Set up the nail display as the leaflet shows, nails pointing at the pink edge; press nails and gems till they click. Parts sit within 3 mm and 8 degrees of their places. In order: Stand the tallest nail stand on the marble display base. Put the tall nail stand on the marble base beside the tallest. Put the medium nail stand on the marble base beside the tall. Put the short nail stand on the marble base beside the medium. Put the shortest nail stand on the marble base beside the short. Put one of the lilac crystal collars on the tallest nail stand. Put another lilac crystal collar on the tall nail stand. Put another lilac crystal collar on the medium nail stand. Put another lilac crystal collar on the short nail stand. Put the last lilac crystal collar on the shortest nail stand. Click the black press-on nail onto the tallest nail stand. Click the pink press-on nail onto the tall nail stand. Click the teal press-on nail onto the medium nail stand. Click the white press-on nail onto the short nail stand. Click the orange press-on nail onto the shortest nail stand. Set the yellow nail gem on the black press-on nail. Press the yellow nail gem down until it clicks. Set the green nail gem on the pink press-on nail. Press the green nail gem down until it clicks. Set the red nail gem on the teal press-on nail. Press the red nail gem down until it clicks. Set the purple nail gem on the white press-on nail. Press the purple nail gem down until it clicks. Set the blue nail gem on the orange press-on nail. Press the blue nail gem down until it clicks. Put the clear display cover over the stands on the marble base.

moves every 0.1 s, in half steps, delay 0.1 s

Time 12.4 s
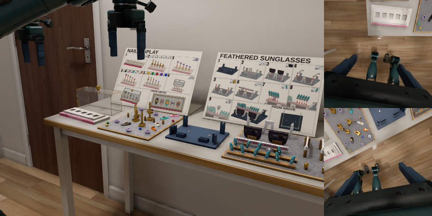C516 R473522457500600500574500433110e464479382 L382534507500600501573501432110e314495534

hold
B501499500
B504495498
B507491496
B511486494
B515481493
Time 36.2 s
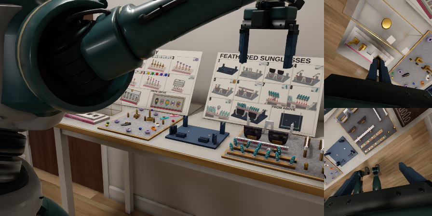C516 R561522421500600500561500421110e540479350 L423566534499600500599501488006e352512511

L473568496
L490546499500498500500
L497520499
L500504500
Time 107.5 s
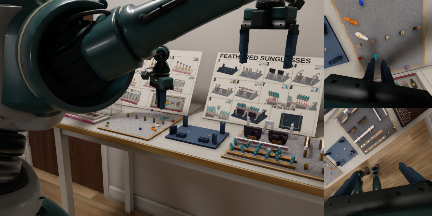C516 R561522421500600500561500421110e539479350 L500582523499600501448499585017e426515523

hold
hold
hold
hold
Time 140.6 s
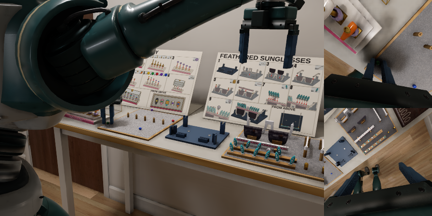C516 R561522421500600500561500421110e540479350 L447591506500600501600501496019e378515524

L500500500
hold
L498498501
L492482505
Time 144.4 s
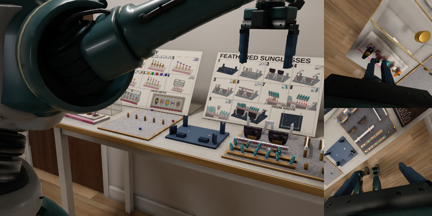C516 R561522421500600500561500421110e539479350 L409572538500600500600500493017e343514503

L500500500500500500482
hold
hold
hold
hold
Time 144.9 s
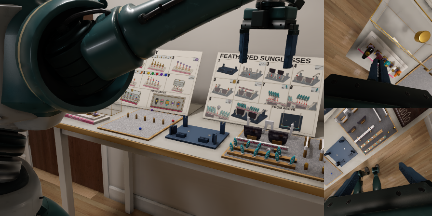C516 R561522421500600500561500421110e539479350 L409572538500600500600500493000e343514503

L500506500
L500514500
L500516500
L498518501
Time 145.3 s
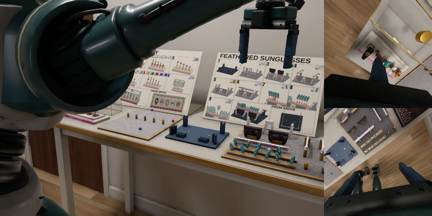C516 R561522421500600500561500421110e539479350 L409573538500600500600500493000e343514503

L498524501
L498526501
L497526499
hold
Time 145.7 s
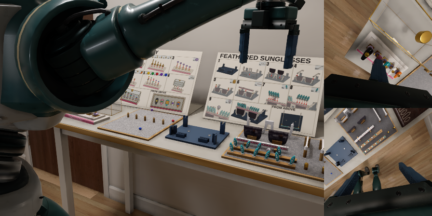C516 R561522421500600501561500421110e540479350 L409573538500600501600500493000e343514503

hold
L499504498
L503484498
L529468493
L557458485500500500519
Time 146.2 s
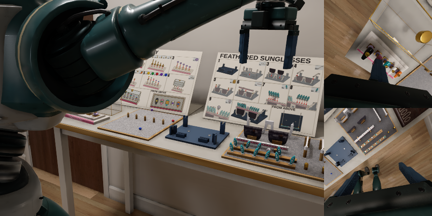C516 R561522421500600500561500421110e539479350 L409572538499600500600501493000e343514503

L582468480500498500500
L600480478
L610492474500498500500
L610498472500498500500
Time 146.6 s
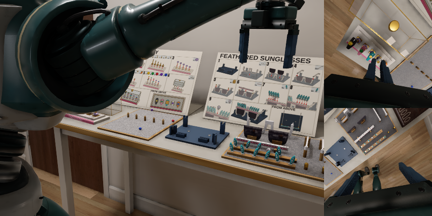C516 R561522421500600500561500421110e539479350 L426565534499600500600501494017e354512513

Re500500500 L610502472500496500500e596484550
L608506475e598482541
L610508474502498499500
L609514473
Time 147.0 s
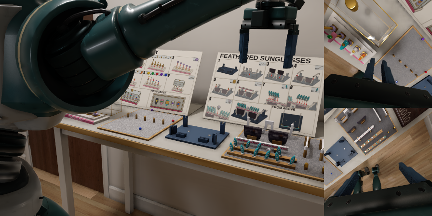C516 R561522421500600500561500421110e539479350 L449565529499600501600501496019e375509524

L611516473499498498500
L608518475499496498500
L607520474
L605524475502498499500
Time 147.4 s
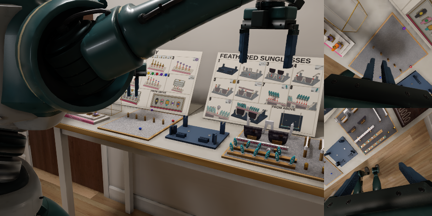C516 R561522421500600500561500421110e539479350 L473568523499600500600501498019e399509528

L605528475502498499500e609504484
L605532475501498497500
L602540477501498497500
L590546480
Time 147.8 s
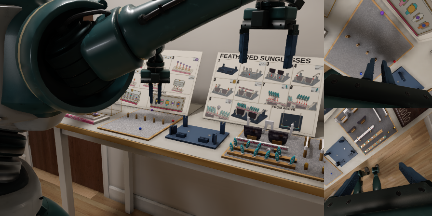C516 R561522421500600500561500421110e539479350 L496574517499600501600501500019e422510525

L567548485500498500500
L540544491
L516528499
hold
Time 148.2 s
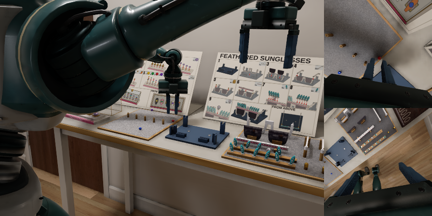C516 R561522421500600500561500421110e539479350 L510584514499600501600501501019e437516518

hold
hold
L500502500
hold
hold
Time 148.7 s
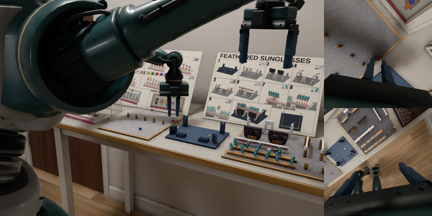C516 R561522421500600500561500421110e539479350 L511585514499600501600501501019e437516518

hold
L498518501
L498532501
L499532498
L502518499
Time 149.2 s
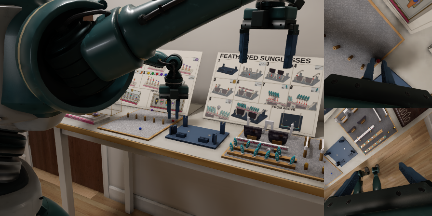C516 R561522421500600500561500421110e539479350 L510589514499600501600501501019e437518518

L500508500
L500504500
L500502500
L500502500500500500481
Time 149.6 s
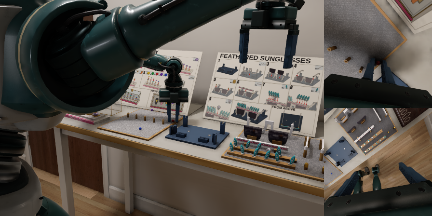C516 R561522421500600500561500421110e539479350 L511591514499600501600501501019e438519518

L500500500
hold
hold
L498496501
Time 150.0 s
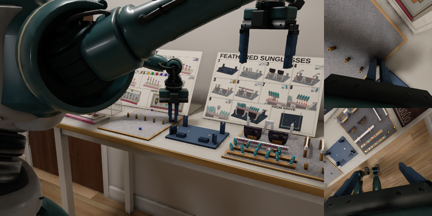C516 R561522421500600500561500421110e539479350 L511591514499600501600501501009e438519518

L492480503
L482462505
L453450509500498500500
L426448515
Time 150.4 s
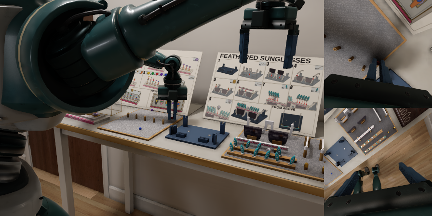C516 R561522421500600500561500421110e539479350 L509587514499600501600501501009e435517519

L406452520500498500500
L399458520500498500500
L394464521498496501500
L394470521
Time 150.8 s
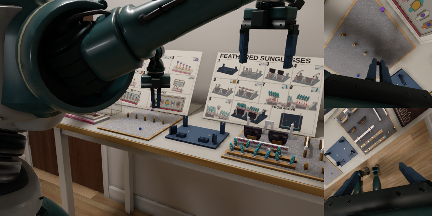C516 R561522421500600500561500421110e539479350 L491577518500600502600499503009e416512526

L394472524499498503500
L391474523499498503500e394486497
L391478523
L390482521500498500500
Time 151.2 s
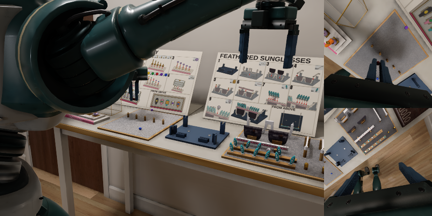C516 R561522421500600500561500421110e539479350 L469571523500600501600500505009e394509528

L391484523500496500500
L391486523
L389490524499498503500
L391496523499496503500
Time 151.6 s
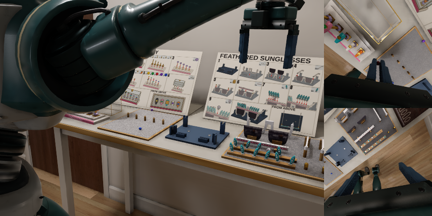C516 R561522421500600500561500421110e540479350 L445567527500600501600500506009e370510522

L393504522
L399514520500498500500
L426524515
L456530509
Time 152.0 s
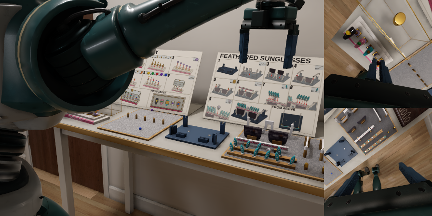C516 R561522421500600500561500421110e540479350 L423568532500600500600500508009e351512510

L482522505
Le500506496
hold
hold
